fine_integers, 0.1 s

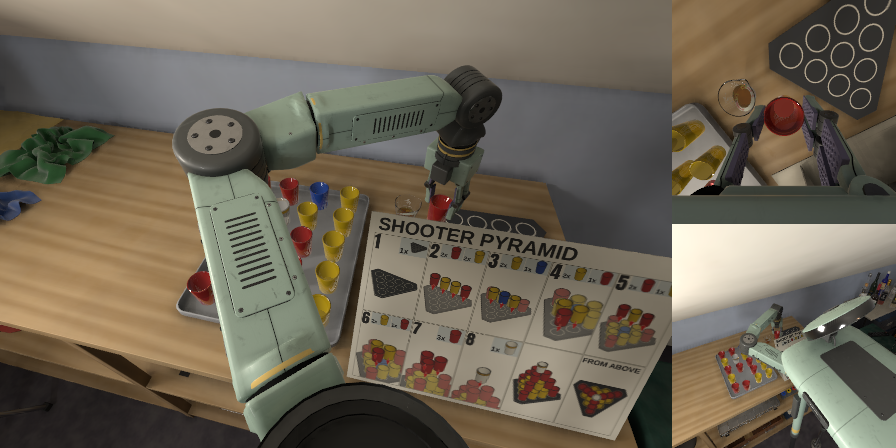R 753 -105 123, 14 -9 -99, -52 -86 0, 46. Base. Head 12 48. Camera 233 16 585, 66 14 -74, 21 -98 0
75257,-10474,12335,29707,-8282,2497,4584,0,0,0,2097,8361

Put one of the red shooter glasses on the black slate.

78122,-12969,10395,29699,-8371,2647,3822,-12,7,0,2087,8352
